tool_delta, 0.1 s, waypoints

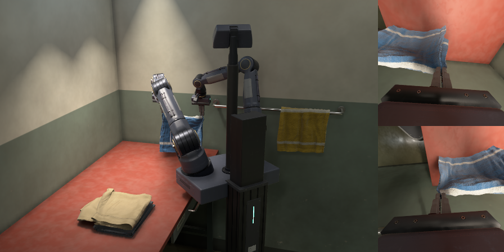R 71 652 2194, 7 97 25, -96 0 28, 3. L -173 652 2266, 7 97 25, -96 0 28, 3. Base. Camera 1768, -1 32 95, 100 2 0

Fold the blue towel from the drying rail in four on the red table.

R500500500500500500498 L500500499500500500497 B500500501
